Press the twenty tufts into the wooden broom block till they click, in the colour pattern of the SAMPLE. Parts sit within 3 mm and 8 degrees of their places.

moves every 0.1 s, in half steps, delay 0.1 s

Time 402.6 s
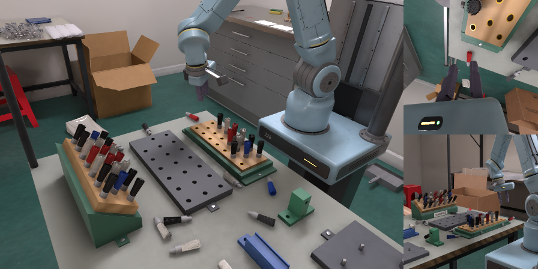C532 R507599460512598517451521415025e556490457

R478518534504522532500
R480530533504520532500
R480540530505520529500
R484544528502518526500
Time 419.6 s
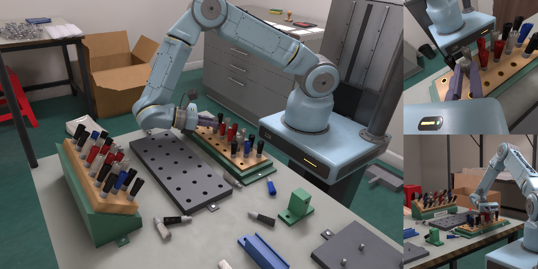C532 R520609438598519506507498400014e509535465

R500518500
hold
hold
hold
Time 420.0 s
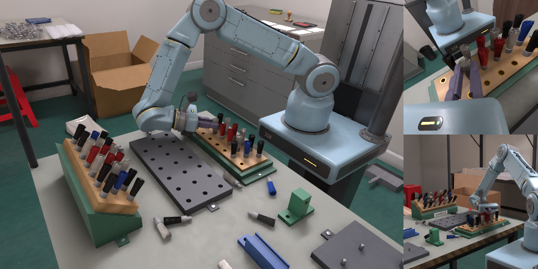C532 R520610438598517506507499400014e508536465

R500506500
R500500500
R500498500
hold
hold
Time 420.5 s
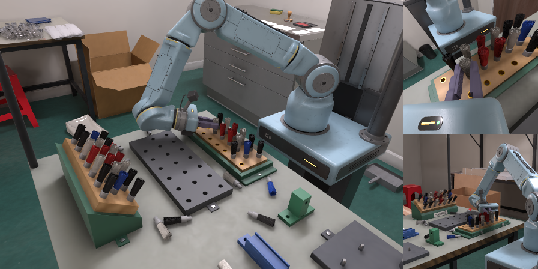C532 R520610438598518506507498400014e508536465

R500498500500500500511
hold
hold
hold
R502498499
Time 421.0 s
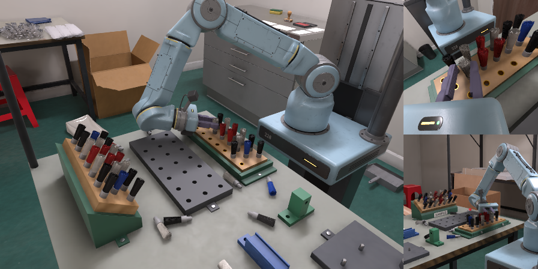C532 R520610438598519506507498400025e508535465

R501492494
R500482493
R499472496
R500468497
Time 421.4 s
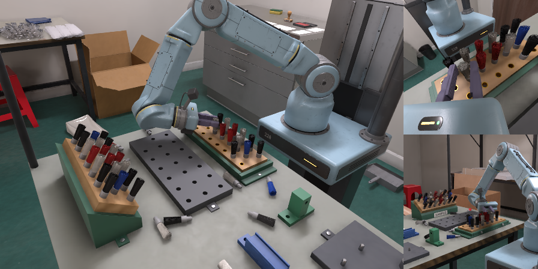C532 R520607437598519506507498400025e509534464

R500470493500500503500
R494480479498498507500
R487488460498498514500
R478496436497496522500
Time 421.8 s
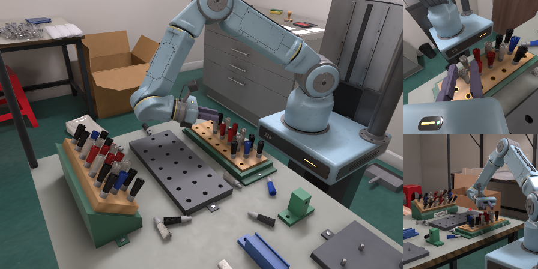C532 R519602434597522507508498400025e512529464

R471498416496496531500
R468500406496496534500
R468502403496496534500
R468502403494496535500
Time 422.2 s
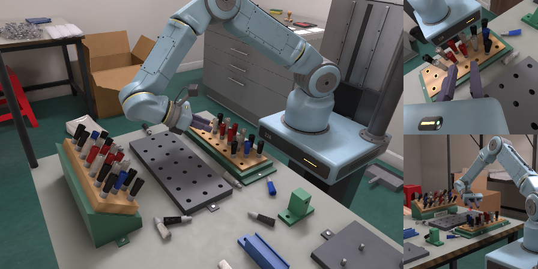C532 R513602416589544509512497401025e515527453

R467502402494496535500
R467500402494496535500
R466502403494496535500
R466504403495496536500
